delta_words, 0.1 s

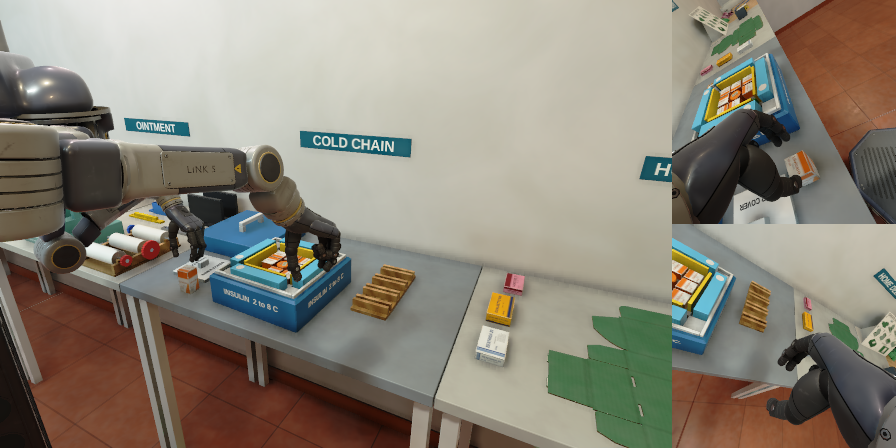R -47 337 640, 0 100 0, 74 0 68, 47, tips 15 16 124, 23 78 125, 7 78 125, -10 40 66, -21 39 59. L -425 476 987, -7 99 -16, -92 0 38, 50, tips 15 -15 124, 24 -79 125, 6 -79 126, -10 -40 66, -21 -39 60. Base. Camera 589, 0 36 93, 100 0 0

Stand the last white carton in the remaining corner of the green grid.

R left 1 tipaway 0 open 1t500500500i500500500m500500500r500500500l500500500 L left 1 down 6 away 1 tipaway 0 open 1t500500500i500500500m500500500r500500499l500500500 B500500500
